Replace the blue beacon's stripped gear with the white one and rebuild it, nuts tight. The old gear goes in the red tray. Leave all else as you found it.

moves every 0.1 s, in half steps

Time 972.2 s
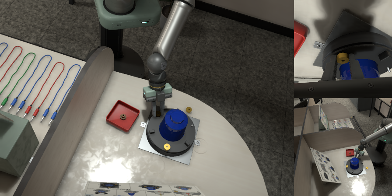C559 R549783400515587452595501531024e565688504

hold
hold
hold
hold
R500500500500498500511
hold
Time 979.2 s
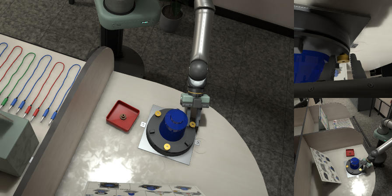C559 R584782390503571429600500505029e580704515

R490500508
R496500472
R504502460
R512502478
R515502508
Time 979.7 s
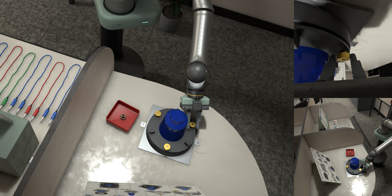C559 R585782387505571430600500506029e579705512

R509502538e511488532
R498500541e504474531
R490500523
R484500491
R490500461
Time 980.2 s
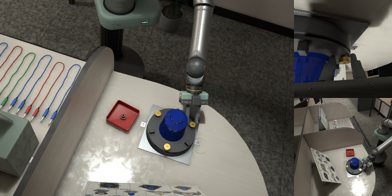C559 R584782392505571429600500506030e579701515

R502502459
R513502477
R515500508
R509500538
R499498543e504474531
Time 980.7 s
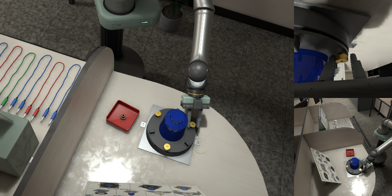C559 R585782390504571429600500506030e580704514

R488498525
R485500492
R490500461
R502502459
R512502478
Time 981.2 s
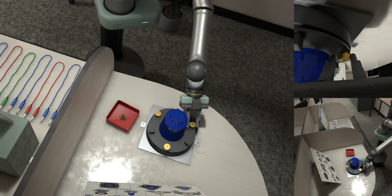C559 R584782388505571430600499507029e578704512

R515500508499500501500
R509500538
R499500543
R488500525e496478513
R485500492e495498493
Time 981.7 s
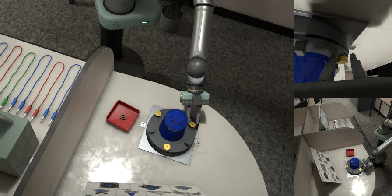C559 R584782393505570429600500507029e579701516

R492500461
R504500457
R512500478
R516500509
R509500538
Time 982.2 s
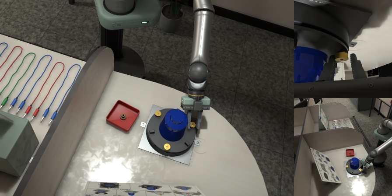C559 R585782388504571429600500506030e580705513

R499500543
R488500525
R485500492
R491500462
R502500459
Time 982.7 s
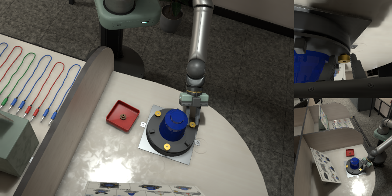C559 R584782390505571429600500507030e578702513

R513500477
R516500509e513514515
R509500538e511488532
R499500543
R488500525
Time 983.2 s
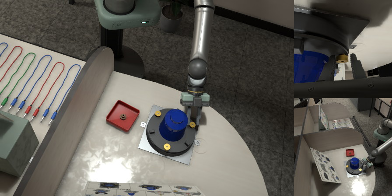C559 R585782392504570429600500506029e580702516

R484500494
R491500462
R504500457
R513500477
R516500509
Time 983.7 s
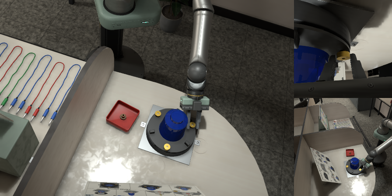C559 R585782387505571429600500507029e579705511

R510500539
R499500543
R487500523e495476512
R484500491
R491500462
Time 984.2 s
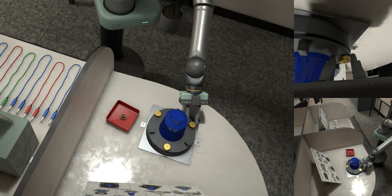C559 R584782392505570429600500507030e579700515

R502502459
R515506478
R515502508
R509500538
R499498543
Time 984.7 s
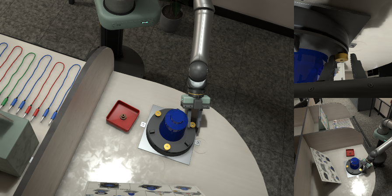C559 R585782390504570429600500506030e579703514

R488498525
R484500494
R491500462
R504502457
R513504477
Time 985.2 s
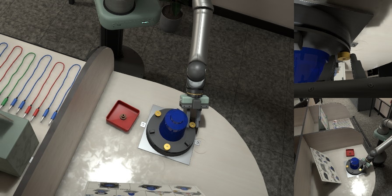C559 R584782388505570429600500507029e578703511

R516500509e515516516
R509498538
R502500542
R497500524
R495500509
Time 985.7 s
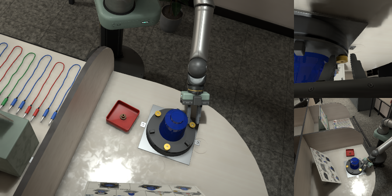C559 R585782393505570429600500507029e579701516

hold
hold
hold
R493500499
R488500495
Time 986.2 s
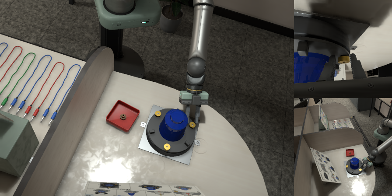C559 R584782393505571429600500506029e579700515

R494500473
R501500455
R507504466
R517500494
R514500523
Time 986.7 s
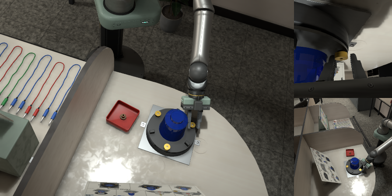C559 R585782388504571429600500506030e579705512

R502500542e507478534
R492500536
R486500512
R486500477
R499500456
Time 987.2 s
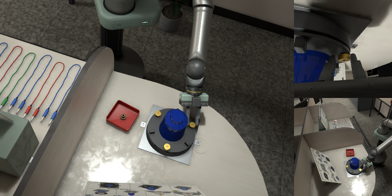C559 R584782390505570429600500507029e578701514

R508502467
R515502492
R511502524
R504500544
R492500536e500474521
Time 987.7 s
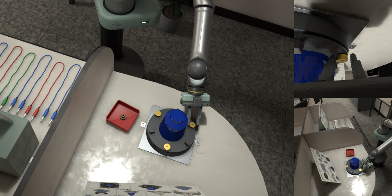C559 R585782392505570429600500507029e579702514

R485500511e494484503
R486500477
R499500456
R508504461
R515502492
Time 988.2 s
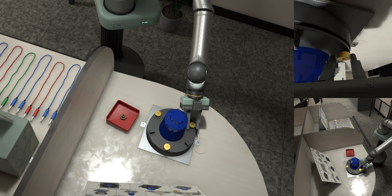C559 R585782387504571429600500506029e579705511

R514498526
R504500544
R497498536
R495498514501498499500
R495502490501490499500e478476477
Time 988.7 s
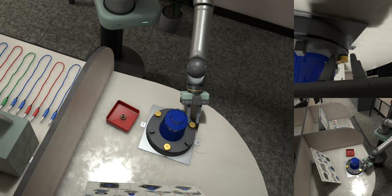C559 R585782393506571429600500508029e578699515

R499500477500484500500e463470458
R499500483500488500500e472478469
Re490492491
hold
hold
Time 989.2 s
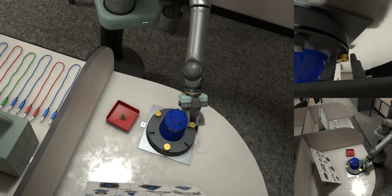C559 R585782390511571430599500515029e573695509

R500498500500500500471
hold
hold
hold
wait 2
R500500500500502500500
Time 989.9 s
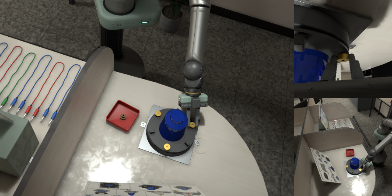C559 R585782390511571430599500515024e573695509

R500502500500514500500
R499502499500528500500
R500500497499532501500
R500500497500534500500
R500500497500536500500
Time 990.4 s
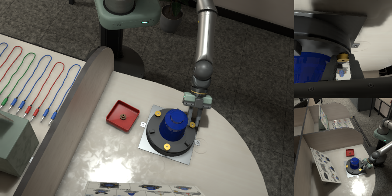C559 R585782390492571431599500488023e584714518

R500500497499536501500
R500500497497536500500
R500500497497534500500
R500500497499534499500
R500500497499536499500
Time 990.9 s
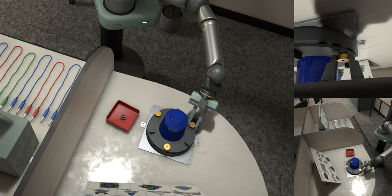C559 R585782390469571437590500456023e587732517

R500500497499536499500
R500500497499534499500
R500500497500534500500
R500500497500536500500
R500500497499536499500
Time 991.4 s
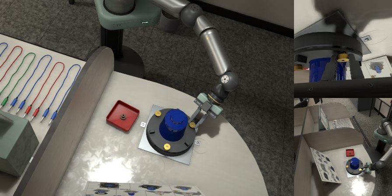C559 R585782390449571451570501429023e581738505

R499500499499532499500
R499500499499520499500
hold
hold
hold
hold
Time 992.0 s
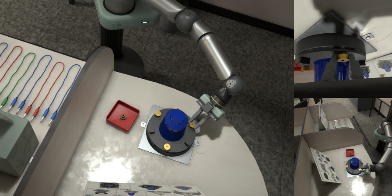C559 R585782390444570456562501421023e575739496

R499500499499502499510
R499500499499502499505
hold
hold
R501500499500492500500
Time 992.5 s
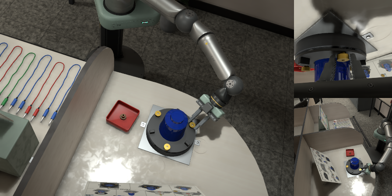C559 R584782390444571456562500421028e575739496

R501500499500476500500e537504552
R501500501500466500500
R501500501500464500500
R500500500500466500500
R500498500500464500500
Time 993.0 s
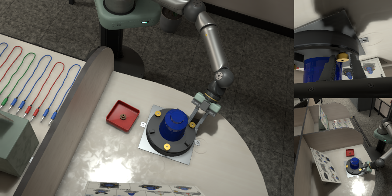C559 R584782390461571441583500445028e584737511

R500500500500464500500
R500500500500464500500e513468533
R500500500500464500500
R501500501500464500500
R501500501500474500500
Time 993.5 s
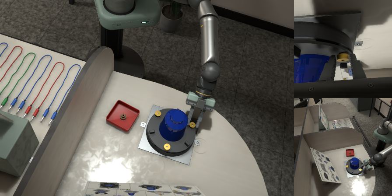C559 R584782390483571431597500476028e587725519

R500500500500488500500
R500500500
hold
hold
R500500500500500500472
hold
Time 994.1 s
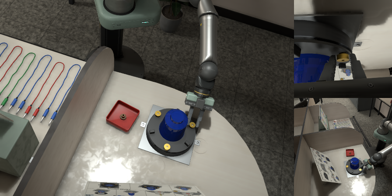C559 R585782390485571431598500479024e587722519

hold
hold
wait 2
R500500500500510500500
R500500500500524500500
R500500500500534500500
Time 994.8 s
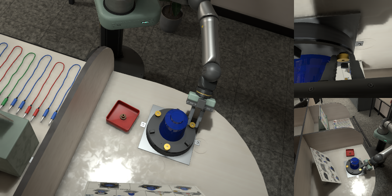C559 R584782390477571433595500468024e587726519

R500500500500538500500
R500500500499538499500
R499500499499538499500
R499500499499538499500
R499500499499538499500
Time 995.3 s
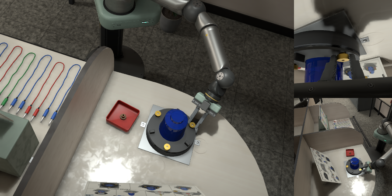C559 R584782390455571445578500437025e584737510

R500500500500536500500
R501500499501536499500
R499500499500528500500
hold
R497500497500502500500
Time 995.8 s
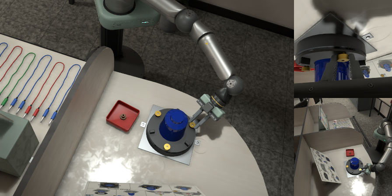C559 R585782391444571457561500421023e575739496

hold
hold
R500500500
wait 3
R499500499500500500540
R499500499500500500540
R500500500500500500540
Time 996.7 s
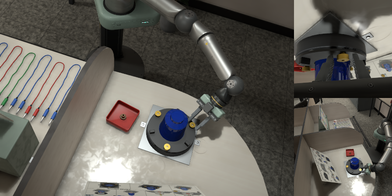C559 R585782390444571457561500420053e574738495

R501500501500500500540
R500500500500500500540
R500500500500500500540
R500500500500500500540
R500500500500500500540
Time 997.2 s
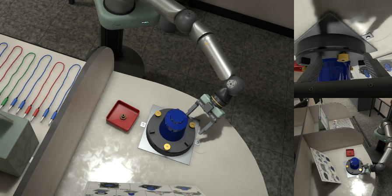C559 R585782390444571457561500420099e574738495

R500500500500500500526
hold
hold
hold
R500490500501496499500
R499468501505492494500
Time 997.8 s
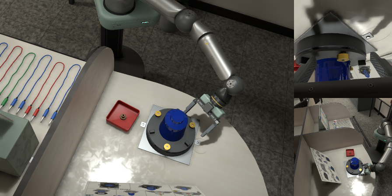C559 R585781390444571457561500421110e575738496

R496446510509488487500
R494432522513484485500
R493424534515482484500
R491426543518482484500e517420553
R488428546518482484500e508422545
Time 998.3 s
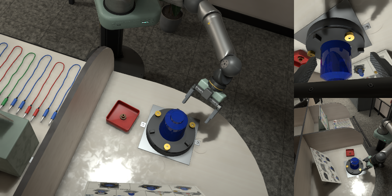C559 R583763398462583459573500432110e581719509

R489432544519482485500
R491442540521480486500
R495458533521480486500
R497474521516484488500
hold
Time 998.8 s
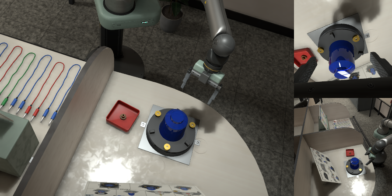C559 R581749407481593470584500446110e578700514

hold
hold
R500498500500500500500
hold
hold
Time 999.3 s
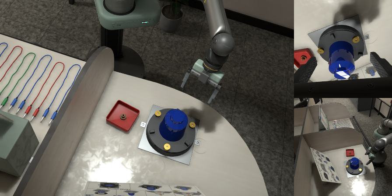C559 R581749408482594470585500447110e578699514

hold
hold
hold
hold
hold
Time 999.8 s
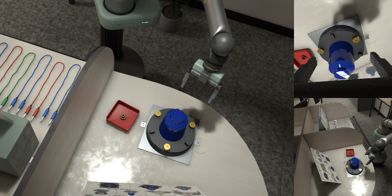C559 R581749408482594470585500447110e578699514

hold
hold
hold
hold
hold
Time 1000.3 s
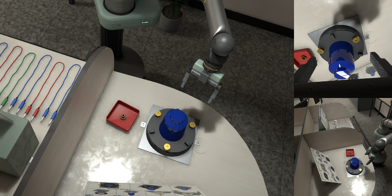C559 R581749408482594470585500447110e578699514

done
